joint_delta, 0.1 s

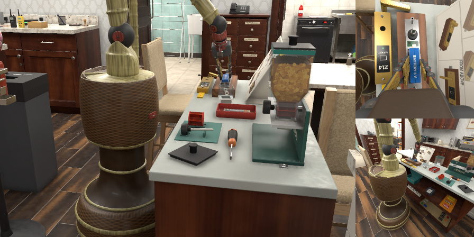R joints -22 -6 51 96 41 36 -119, 460 289 850, 1 41 -91, 95 29 14, 31. Torso joints 117. Base. Camera 1109 -1416 1241, -45 83 -33, 88 48 0

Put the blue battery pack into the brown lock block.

R503502505498505498492469
